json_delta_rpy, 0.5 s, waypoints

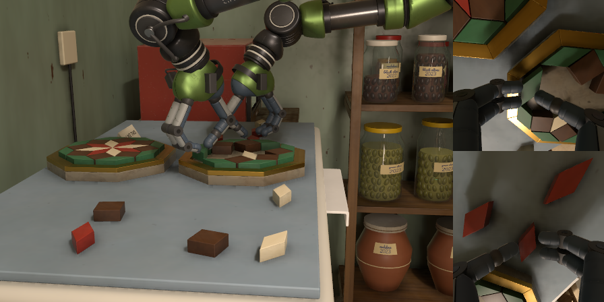R 482 -179 29, 0 -1 -100, -83 -56 0, 25, tips 0 -21 129, 12 21 130, -12 21 130. L 550 30 51, 0 0 -100, -71 -70 0, 15, tips 0 16 129, 12 -15 131, -12 -15 130. Base. Camera 373 928 273, 14 -96 -24, -99 -14 -2

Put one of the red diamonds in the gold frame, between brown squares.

{"right": {"position": {"x": 0.0, "y": -0.7, "z": -3.8}, "rotation": {"roll": 0.0, "pitch": -0.1, "yaw": 0.0}, "grip": 0.18, "thumb": {"thumb_x": 0.0, "thumb_y": 1.0, "thumb_z": 1.3}, "index": {"index_x": 0.0, "index_y": -2.0, "index_z": -0.2}, "middle": {"middle_x": 0.0, "middle_y": -2.0, "middle_z": -0.2}}, "left": {"position": {"x": 4.0, "y": 1.4, "z": -7.5}, "grip": 0.00, "thumb": {"thumb_x": 0.0, "thumb_y": -5.1, "thumb_z": -2.1}, "index": {"index_x": 0.0, "index_y": 4.4, "index_z": -1.9}, "middle": {"middle_x": 0.0, "middle_y": 3.5, "middle_z": -1.4}}, "base": {"forward": 0.2, "left": -0.1, "turn_left": 0.0}}
